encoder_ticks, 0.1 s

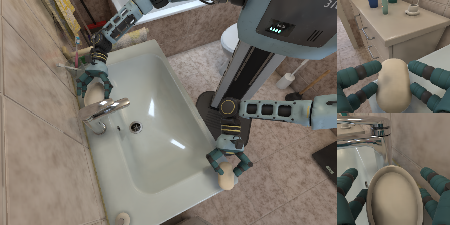R joints -45 58 30 72 -19 47 163, 411 -595 78, 92 27 -30, 28 -96 0, 91, tips 19 -60 131, 19 47 132, -19 46 132, -19 -46 131. L joints 82 -11 -127 83 -152 93 42, 519 -31 60, 88 24 -41, 26 -97 0, 32, tips 19 26 114, 19 -23 113, -19 -30 116, -19 31 115. Torso joints 666. Camera 651 -191 651, -42 -15 -89, -35 94 1
1541,2709,2390,2871,1836,2585,3902,91,19,-60,131,19,47,132,-19,46,132,-19,-46,131,2979,1925,598,2993,318,3106,2529,32,19,26,114,19,-23,113,-19,-30,116,-19,31,115,666

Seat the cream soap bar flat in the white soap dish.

1540,2709,2391,2871,1836,2585,3902,94,19,-61,131,19,48,132,-19,35,132,-19,-35,131,2979,1925,598,2993,318,3106,2529,33,19,26,114,19,-23,113,-19,-22,113,-19,22,113,666
